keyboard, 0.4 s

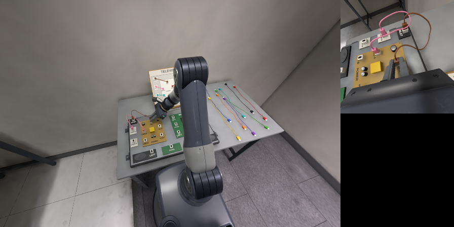R -130 638 471, -69 70 -19, -26 1 97, 15. Base. Head -15 51. Camera 723, 0 78 63, 100 0 0

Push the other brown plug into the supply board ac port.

> f2 s1 x14
